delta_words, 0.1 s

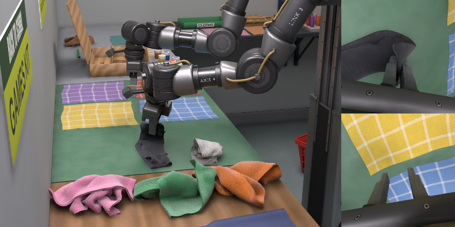R -136 549 1725, -7 100 0, -3 0 100, 36. L -59 584 1469, -10 92 38, 29 -34 90, 8. Base. Camera 1437, 0 34 94, 100 1 0

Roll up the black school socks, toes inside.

R right 0 L left 2 down 7 near 4 tipaway 5 ccw 1 tipright 2 close 3 B500500500
